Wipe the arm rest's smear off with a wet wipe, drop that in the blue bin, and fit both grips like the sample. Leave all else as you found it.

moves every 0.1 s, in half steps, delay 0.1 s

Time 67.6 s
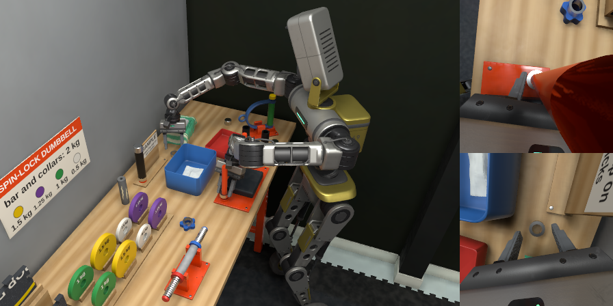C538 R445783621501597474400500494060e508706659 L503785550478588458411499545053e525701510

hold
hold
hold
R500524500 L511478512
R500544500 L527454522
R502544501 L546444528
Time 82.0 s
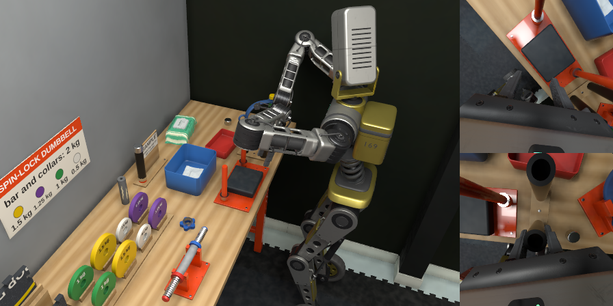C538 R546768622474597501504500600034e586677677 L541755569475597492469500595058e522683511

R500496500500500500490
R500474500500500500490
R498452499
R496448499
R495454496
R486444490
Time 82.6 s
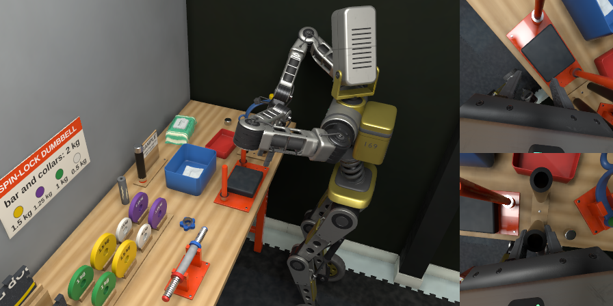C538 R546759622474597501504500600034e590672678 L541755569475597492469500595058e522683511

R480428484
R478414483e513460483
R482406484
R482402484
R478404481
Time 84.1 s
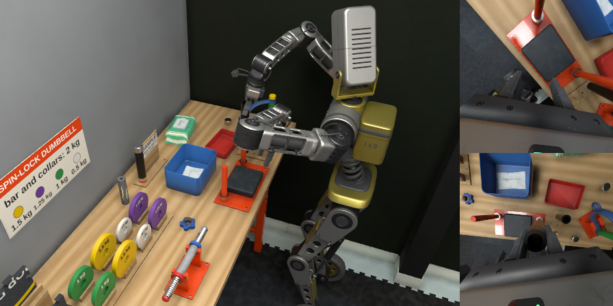C538 R522722604474597501504500600034e582660658 L541755569475597492469500595058e522683512

R500500500
hold
hold
R504506501
R508514500
R506518502
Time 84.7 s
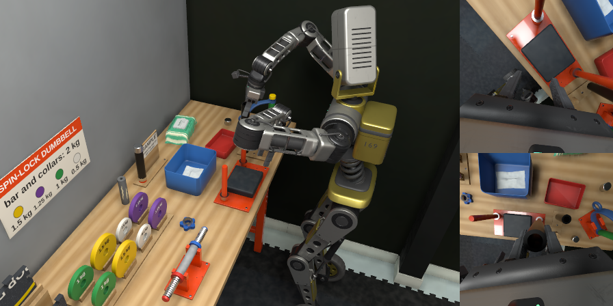C538 R522723604474597501504500600034e582659658 L541755569475597492469500595058e522683511

R502522501
R500530500
R500546500
R498580499
R496618501
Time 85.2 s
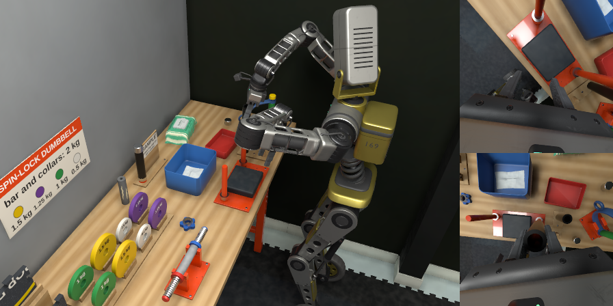C538 R523725604471596501505500600034e582660659 L541755569475596492469500595058e522683512

R489488503500500500500
hold
hold
hold
hold
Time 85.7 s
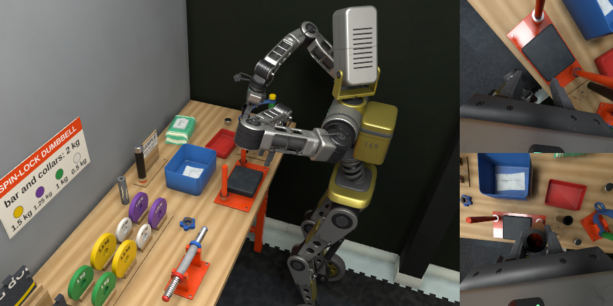C538 R522726604471596501505500600033e582661659 L541755569475597492469500595058e522683511

R502494501500500500525
R502490499
R501492498501500502500
R501496498501500504500
hold
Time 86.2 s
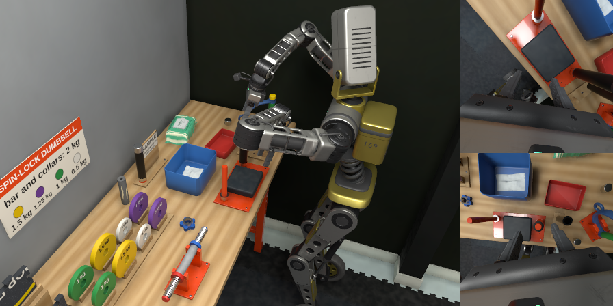C538 R522725604470595502505500600058e582660659 L541755569475597492469500595058e522683511

hold
hold
R497514526 L499492527500500500503
R491530554501500498500 L497486555
R484544577499500496500 L493482581
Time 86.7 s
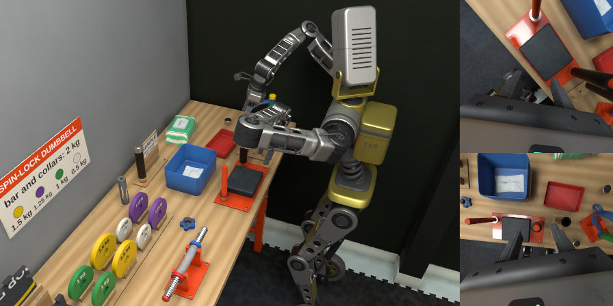C538 R521728609470595502505500600058e584662663 L540754574475597492469500595061e521682517

R480550586499500496500 L490482593
R473552586499500496500 L491480595
R471550585499500496500e505534535 L493478596
R469550587501500496500 L487482596
R469550587501500496500 L477488595
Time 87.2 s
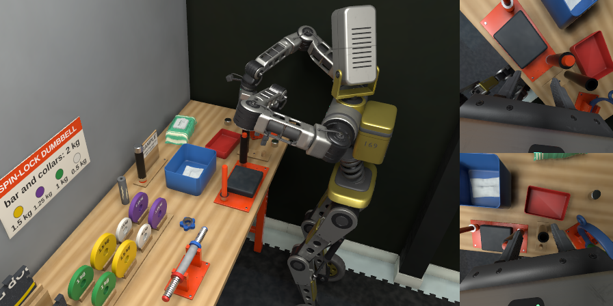C538 R515740631474596501505500600058e585670672 L538749598475597492469500595061e522681536

R471552587501500496500 L467496594
R471552585499500496500 L459502592
R475554587499500496500 L457506585
R480554586 L455510577
R483554587501500496500 L463512558
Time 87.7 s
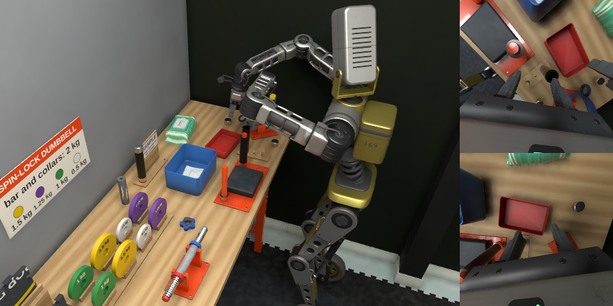C538 R508755654478598501505501600058e585682679 L529748622476597492469501595061e527684555

R486556585 L474514538
R488558584501500496500 L486518519
R492558585501500496500 L495518505
R495558582 L498512499
R499556577501500498500
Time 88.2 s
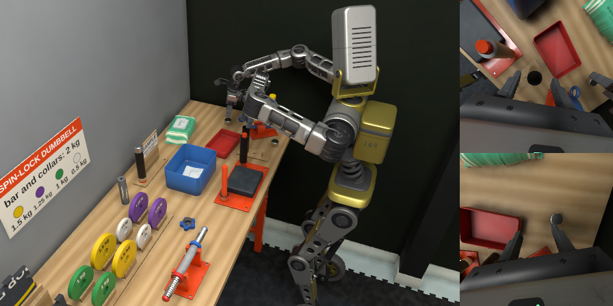C538 R505770678482598501505500600058e584695681 L525753630476597492469500595061e531688563

R499548560501500498500
R501538540501500498500
R501528519
R500520506
R499510502500500500500
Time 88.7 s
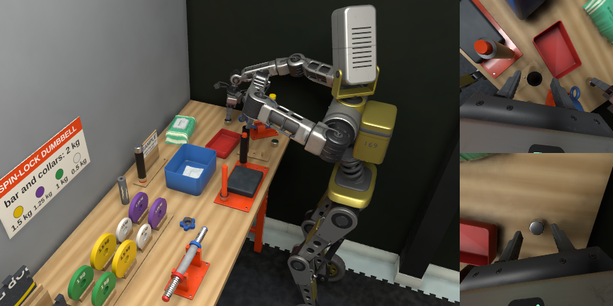C538 R505782690483599501504500600058e582705679 L524753630475597492469500595061e531688563

R500504500
hold
hold
hold
L502524501500502500500
L501550502
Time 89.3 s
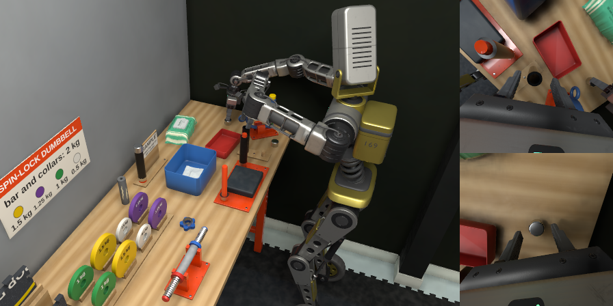C538 R505782690483599501505500600058e582706679 L524753630475597492470500595061e531688563

L502562501
L502558501
L502544501
L500528500
L500514500
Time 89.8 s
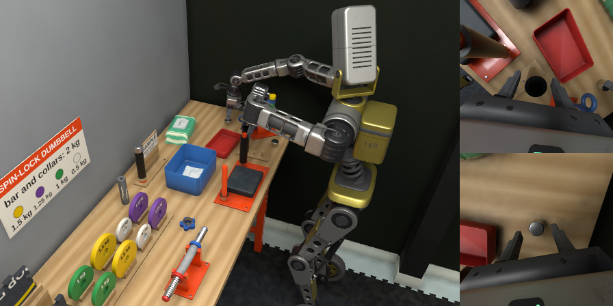C538 R505782690483599501505500600058e582706679 L525767630475597492470500595061e530696564

L500504500
hold
L500500500500500500460
L500500500500500500460
L500500500500500500460
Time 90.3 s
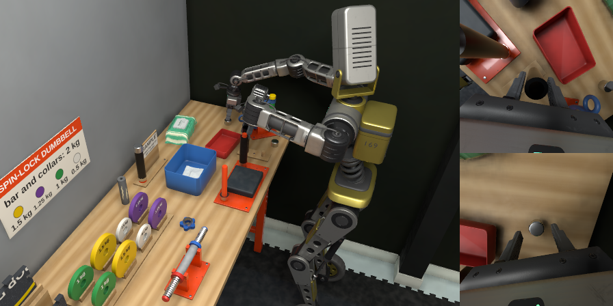C538 R505782690483599501505500600058e582706679 L525768630475597492470500595034e530697565

L500500500500500500490
L500496500500500500490
L500474500500500500490
L500450500
L495448496
L488456490
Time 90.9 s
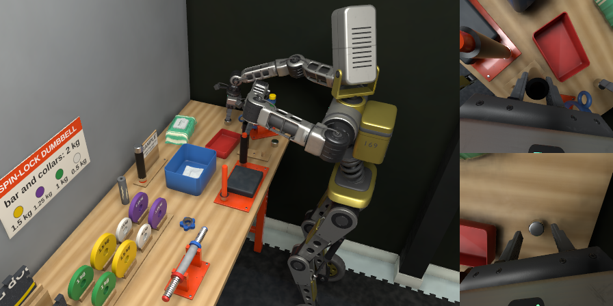C538 R505782690483599501505500600058e582706679 L524760630475597493470500595034e530692563

L470452473
L454444458
L447436445
L447432437
L453428430
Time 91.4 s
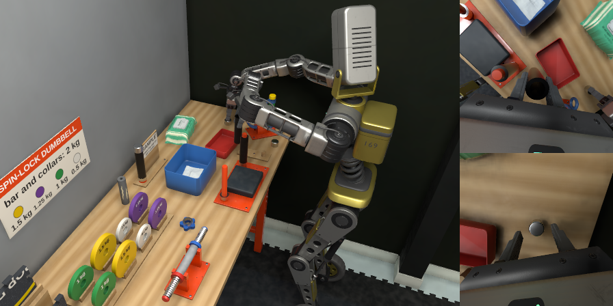C538 R505782690483599501505500600058e582706679 L513745618475597493470499595034e525684550

L459428426e490458426
L467432420e495460424
L476434416
L484438412
L491442408
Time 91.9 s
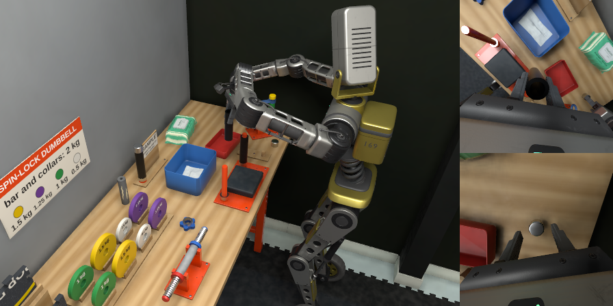C538 R505782690483599501505500600058e582706679 L505728598475597493470499596034e523676532

L495452403
L498458398
L499468396
L499476394
L497488393
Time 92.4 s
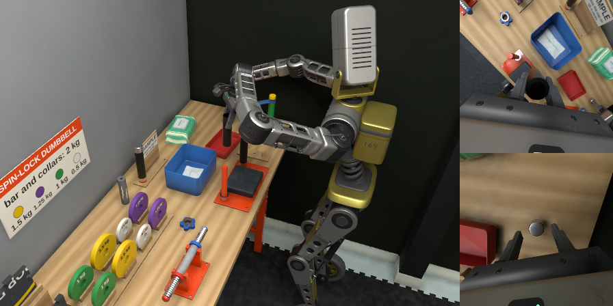C538 R505782690483599501505500600058e582706679 L504716568475597493470499596034e528673501

L494500398
L493518423e525522436
L493528452e518516457
L496528478
L498522493
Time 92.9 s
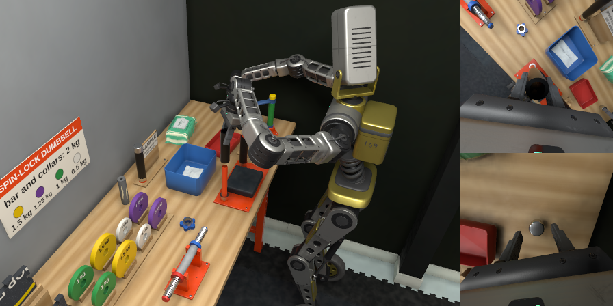C538 R505782690483599501505500600058e582706679 L502720550475597493470500595034e533679485

L500514500
hold
L500500500
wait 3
L501508502
L503516503
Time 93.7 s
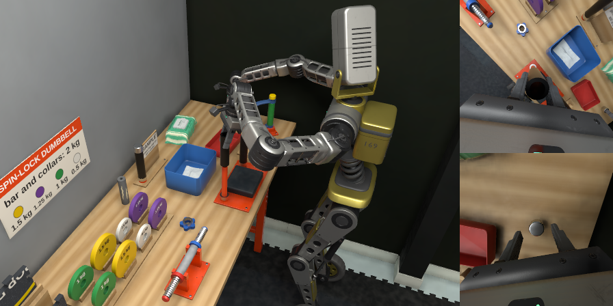C538 R505782690483599501505500600058e582706679 L502722550475597492470500595034e533680485

L501522502
L499522502
L500532500
L500546500
L500564500
